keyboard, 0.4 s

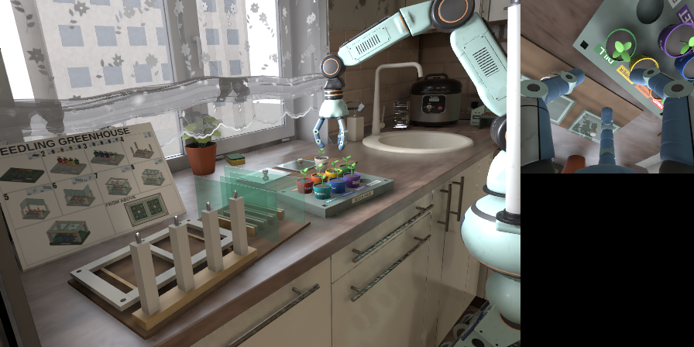R 235 258 1172, 1 100 -1, -63 0 -78, 64, tips 0 -40 147, 34 20 147, -35 20 146. Base. Camera 397, -2 28 96, 100 7 0

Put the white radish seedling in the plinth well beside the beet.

> a19 f10 w88
